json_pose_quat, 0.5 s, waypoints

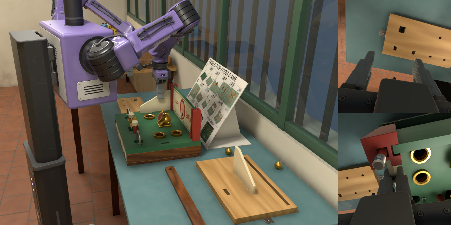R 408 49 142, 0 0 -100, -26 -97 0, 10. L 401 370 171, 0 0 -100, -20 -98 0, 69. Base. Camera -274 -1202 653, 47 80 -38, 86 -50 0
{"right": {"position": [0.408, 0.049, 0.142], "rotation": [0.001, -0.991, 0.131, 0.000], "gripper": 0.010}, "left": {"position": [0.401, 0.370, 0.171], "rotation": [0.001, 0.995, -0.100, 0.001], "gripper": 0.069}, "base": [0.000, 0.000, 0.000]}

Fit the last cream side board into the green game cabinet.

{"right": {"position": [0.407, 0.048, 0.150], "gripper": 0.026}}
